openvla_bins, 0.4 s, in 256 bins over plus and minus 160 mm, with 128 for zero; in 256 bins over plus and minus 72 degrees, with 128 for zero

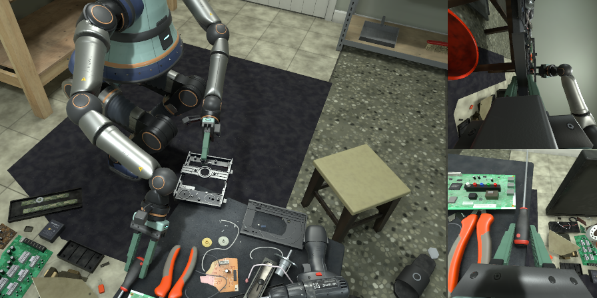R -215 296 881, -30 95 6, -92 -31 25, 31. L -62 31 1140, -9 82 -57, 0 -57 -82, 20. Camera 865, 4 -69 -73

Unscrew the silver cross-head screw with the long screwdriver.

132 100 106 128 128 128 95 128 128 128 128 128 128 1
